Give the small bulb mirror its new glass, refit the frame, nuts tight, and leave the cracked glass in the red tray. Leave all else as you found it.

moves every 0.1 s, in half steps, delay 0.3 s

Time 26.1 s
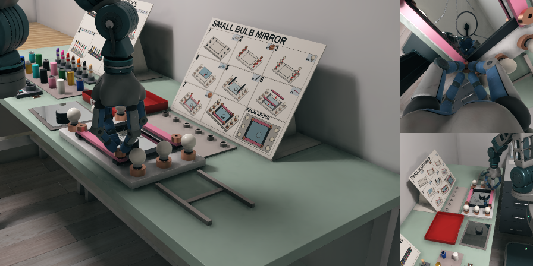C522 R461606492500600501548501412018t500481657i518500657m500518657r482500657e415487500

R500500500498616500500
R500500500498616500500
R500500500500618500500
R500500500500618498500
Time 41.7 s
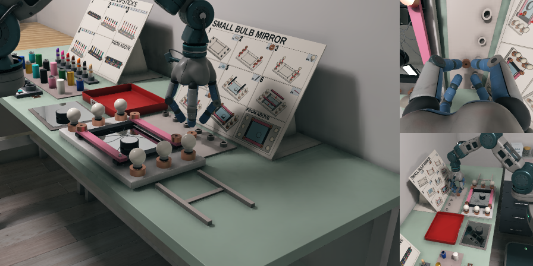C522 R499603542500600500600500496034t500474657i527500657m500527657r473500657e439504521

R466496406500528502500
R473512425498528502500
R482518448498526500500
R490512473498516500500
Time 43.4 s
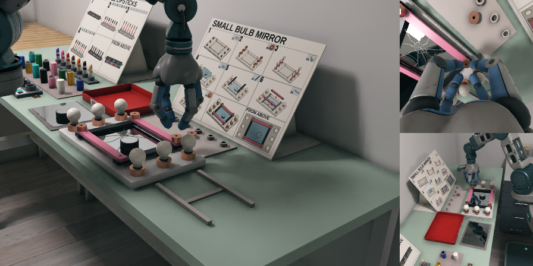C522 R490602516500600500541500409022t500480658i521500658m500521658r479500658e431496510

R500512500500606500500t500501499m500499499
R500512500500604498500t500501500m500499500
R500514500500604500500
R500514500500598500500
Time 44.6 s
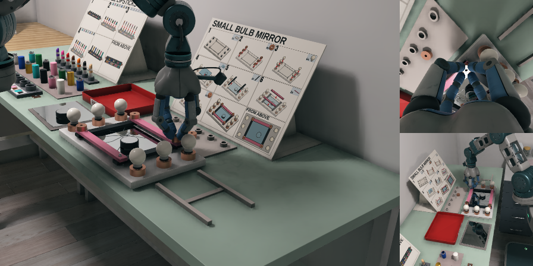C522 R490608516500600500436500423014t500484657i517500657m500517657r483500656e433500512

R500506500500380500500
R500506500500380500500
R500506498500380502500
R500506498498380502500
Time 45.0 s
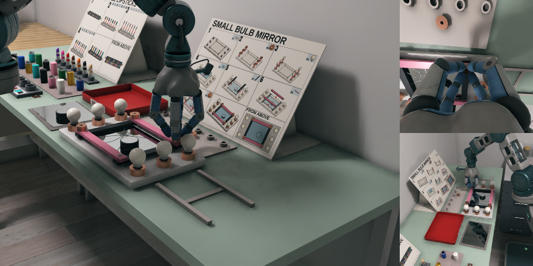C522 R490608517501600500518500402014t500484657i517500657m500517657r483500656e433499511

R500506500500380500500
R500506498500380500500
R500506498500380500500
R500506498500380500500
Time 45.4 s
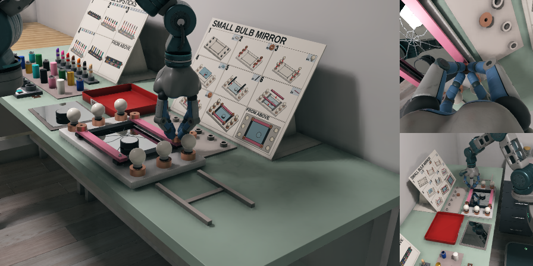C522 R490608517500600500587500451014t500484657i517500657m500516657r483500656e435498509

R500506498500380500500
R500506500498380502500
R500506500498380500500
R500506500500380500500
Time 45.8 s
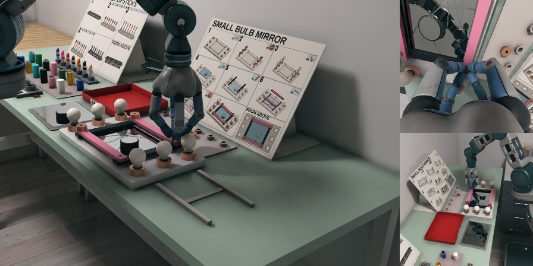C522 R490608517500600501594499535014t500484657i517500657m500516657r483500656e436496507

R500506498500380500500
R500506498500380502500
R500506500500380500500
R500506500500380500500
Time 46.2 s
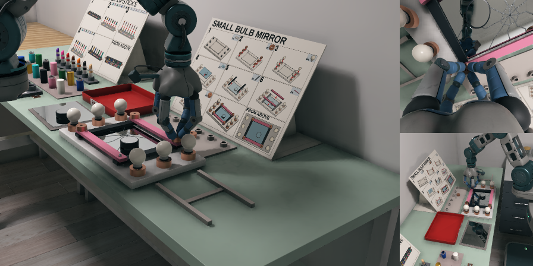C522 R490608517500600500533500594014t500484657i517500657m500516657r483500656e437496505

R500506500500380500500e505500495
R500506500500380500500
R500506500500380500500
R500506498500386500500
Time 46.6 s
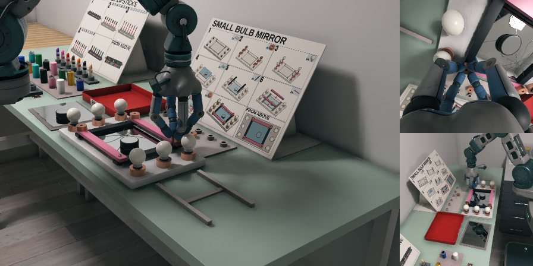C522 R490608516500600500449500586014t500484657i517500657m500517657r483500656e438495503

R500506500500428500500
R500506500500472500500
hold
hold
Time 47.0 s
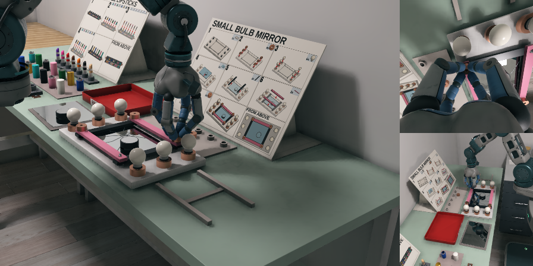C522 R490608516500600500402500522014t500484657i517500657m500517657r483500656e439495501

R500498500
R500492500498506500500
R500492500498548500500
R498496500500592500500t500499500m500501500
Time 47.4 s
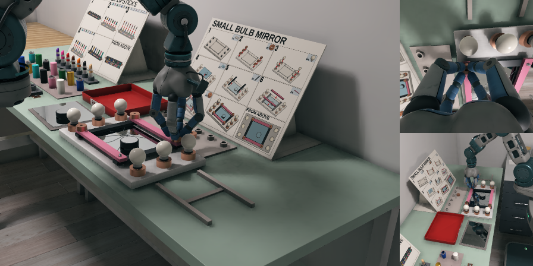C522 R490608516500600500401500517014t500484657i517500657m500517657r483500656e439495501

R500500500500612500500i501500500r499500500
R500500500500616500500i501500501r499500501
R500500500500618500500t500499501
R500500500500618500500i501500501r499500501
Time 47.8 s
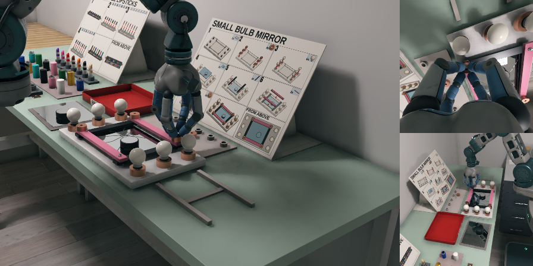C522 R490607516500600500419500558015t500483657i517500657m500517657r483500656e437495502

R500500500500618500500
R500500500500618500500
R500500500500618500500
R500500500500616500500
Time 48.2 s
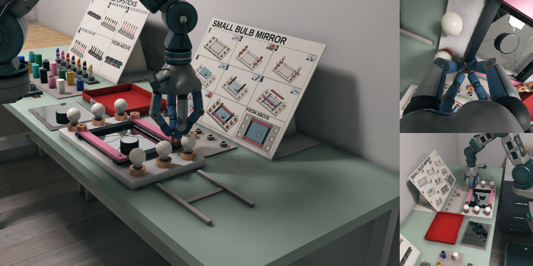C522 R490607516500600500493500600017t500482658i518500658m500518657r482500657e437495505

R500500500500616500500
R500500500500618500500
R500500500500618500500
R500500500500618500500
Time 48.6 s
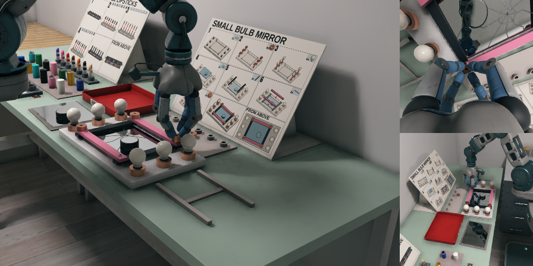C522 R490607516500600500572500570017t500482658i518500658m500518657r482500658e435496507

R500500500500616500500
R500500500500616500500
R500500498500618500500
R500500498500618500500
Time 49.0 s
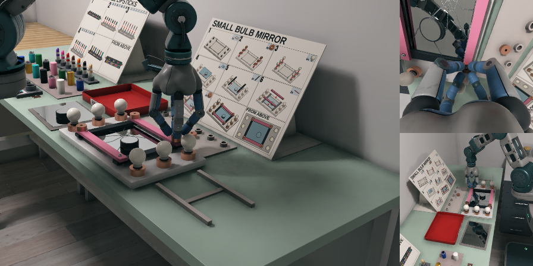C522 R490607516500600500599500489017t500482658i518500658m500518657r482500658e435497509

R500500500500618500500
R500500500500618500500
R500500500500616498500
R500500500500616498500
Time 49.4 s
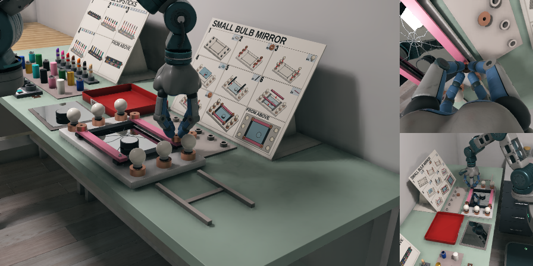C522 R490607516500600500556500417017t500482658i518500658m500518657r482500658e434498510

R500500500500618500500
R500500500500618500500
R500500500500616500500
R498502500500610500500
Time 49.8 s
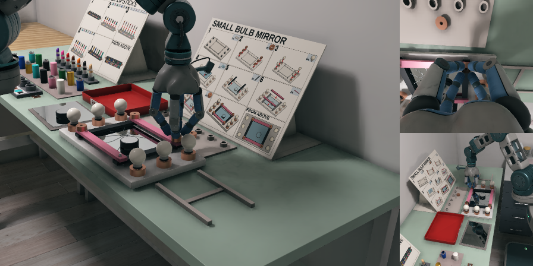C522 R490607516500600500472500404017t500482658i518500658m500518657r482500658e433499512

R500510500500570500500
R500516500500516500500
R500512502500454500500
R500510500500406500500m500501501e502506502
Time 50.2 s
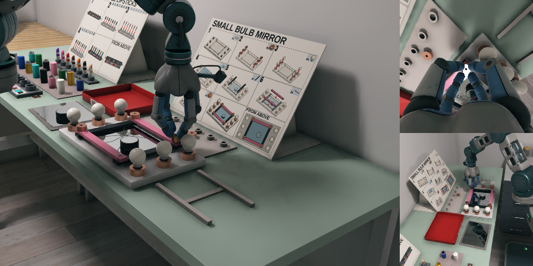C522 R490607516500600500411500454017t500482658i518500658m500518657r482500658e432500512

R500510500500384500500r499500500e502502500
R498508500498380500500t500499500
R500510500498380500500
R500510500500380500500
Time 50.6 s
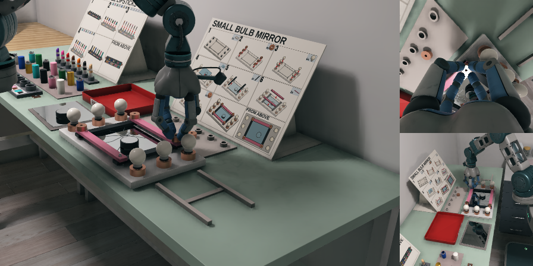C522 R490608516501600500436501423017t500482658i518500658m500518657r482500657e432500512

R498508500500380502500
R498508500500380502500r500500501
R498508500500380502500
R498508500500380500500i500500499m500501501
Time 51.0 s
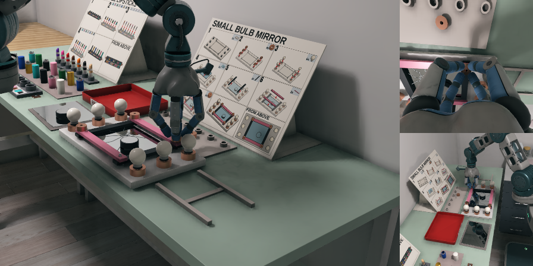C522 R490608516501600500518500402017t500482657i518500658m500518657r482500657e434499511

R500508498500380500500
R500508498500380500500r499500501
R500508500500380502500
R500508500500380502500i499500500
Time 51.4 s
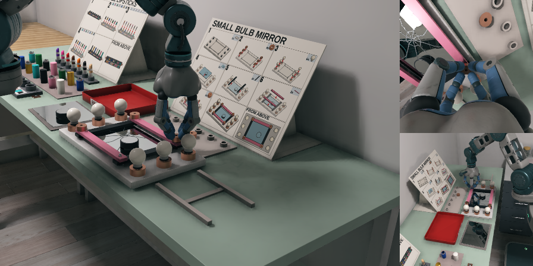C522 R490608517501600500587500451018t500481657i519500657m500518658r482500657e435497510

R500508500500378500500
R498508498500378500500
R500508498500380500500
R500508500500380500500
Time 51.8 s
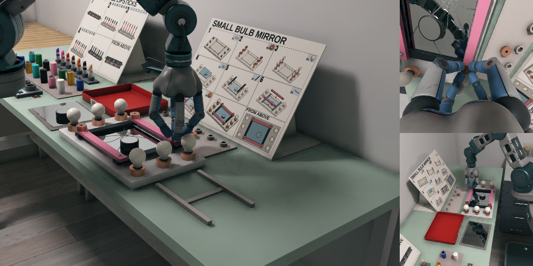C522 R490608517500600500594500535018t500481657i519500657m500518658r482500657e436497508

R500508500498380500500
R500508500498380500500i498500500
R500508498500380502500
R500508498500380502500m500500499
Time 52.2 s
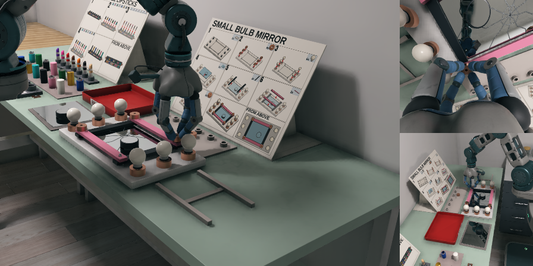C522 R490608517500600500533500595019t500481657i519500657m500519658r482500658e437496506

R500508498500380500500t500501501
R500508500500380500500
R500508500500380500500t500501500
R500508500500388500500m500499500
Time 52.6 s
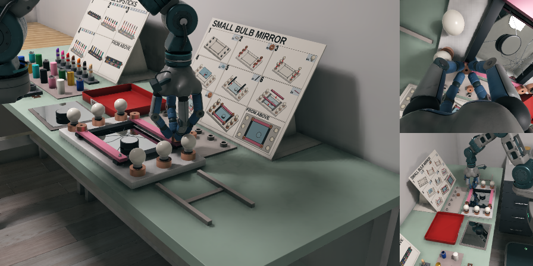C522 R490608517500600500448500586019t500481657i519500658m500519658r482500658e438495503

R498508500500428500500i498500499
R498508500500472500500i497500499
Rm500498500
hold
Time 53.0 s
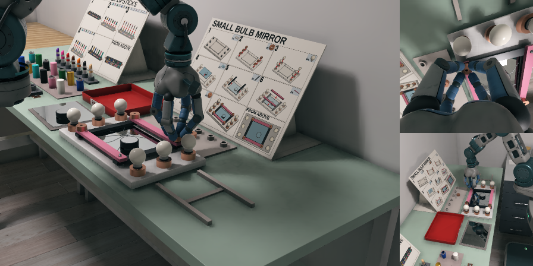C522 R490608516500600500402500522019t500482658i519500658m500520657r482500658e439495500

hold
R500498498t500501499
R500490498498506502500r499500500
R500492500500546500500e492498511
R500496502500590500500t500499500i501500500
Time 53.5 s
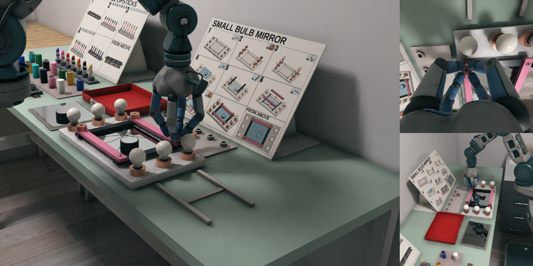C522 R490608516501600500401501517019t500481658i519500658m500519658r481500658e438495500

R498498502500612500500r501500500
R500500498500618500500m500501500
R500500498500618500500
R500500500500618500500
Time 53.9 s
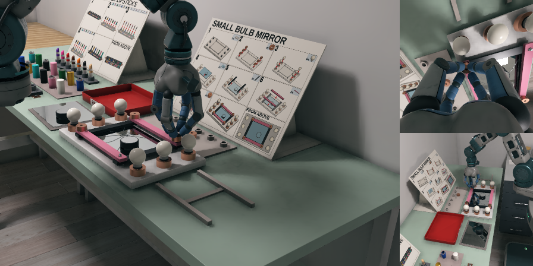C522 R490607517500600500418500558017t500482657i517500657m500518658r481500658e437494502

R500500502500618500500
R500500500500618502500
R500500500500616502500
R500500500500616500500
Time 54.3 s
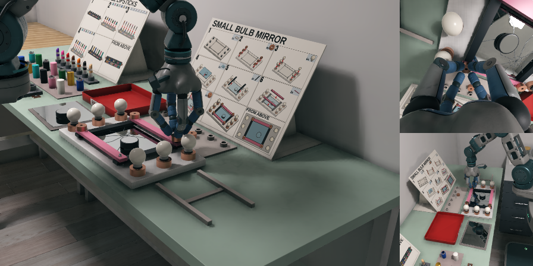C522 R490607516500600500493500600018t500481657i518500657m500519658r482500658e436495505

R500500500500618500500
R500500500500618500500
R500500500500618500500
R500500500500616500500
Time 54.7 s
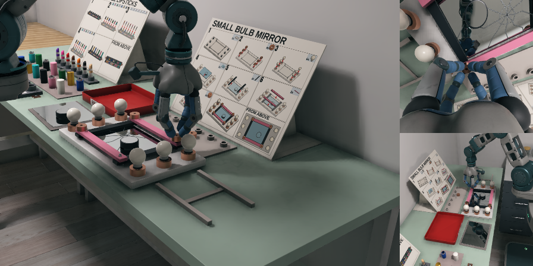C522 R490606516500600500572500570018t500481657i518500657m500519658r482500658e435496507

R500500500500616500500
R500500500500618500500
R500500500500618500500
R500500500500618500500
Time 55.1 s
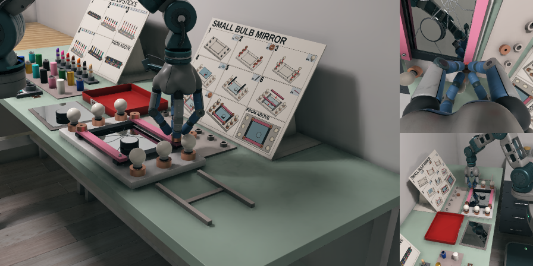C522 R490606516500600500599500490018t500481657i518500657m500519658r482500658e434496509

R500500500500616500500
R500500500500616500500
R500500500500618500500
R500500500500618500500
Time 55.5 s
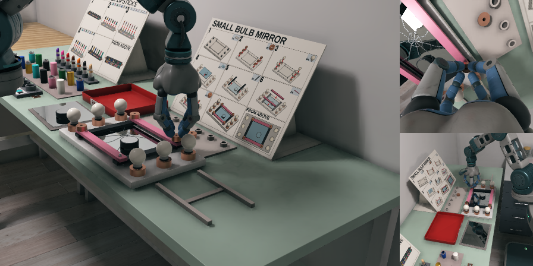C522 R490607516500600500555500417018t500481657i518500657m500519658r482500658e433497510

R500500500500618500500
R500500500500618500500
R500500500500616500500
R500502500498608500500
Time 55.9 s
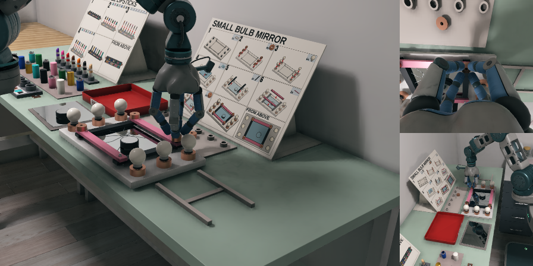C522 R490607516500600500472500404018t500481657i518500657m500519658r482500658e432499512

R500510500498568500500
R500516500500518500500
R500512500500456500500
R500508500500408500500
